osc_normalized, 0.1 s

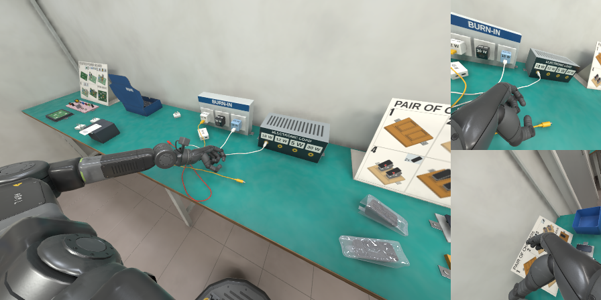R 538 -289 432, 86 45 -24, 41 -89 -18, 96, tips 15 -12 123, 21 106 124, 4 106 125, -13 107 122, -28 104 102. L 461 256 60, 12 -79 -61, -99 -15 1, 11, tips 17 -29 106, 18 -66 108, 7 -43 74, -10 -40 66, -21 -39 60. Base. Head 28 37. Camera 128 42 506, 63 38 -68, 47 -88 -6

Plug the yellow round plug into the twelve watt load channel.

[0.000, 0.000, 0.000, 0.000, 0.000, 0.000, -1.00, 0.000, 0.000, 0.000, 0.000, 0.000, 0.000, 0.000, 0.000, 0.000, 0.000, 0.000, 0.000, 0.000, 0.000, 0.000, -0.012, -0.018, -0.012, -0.002, 0.001, -0.020, 0.77, 0.000, 0.000, 0.000, 0.000, 0.000, 0.000, 0.000, 0.000, 0.000, 0.000, 0.000, 0.000, 0.000, 0.000, 0.000, 0.000, 0.000, 0.000, 0.000, 0.000]
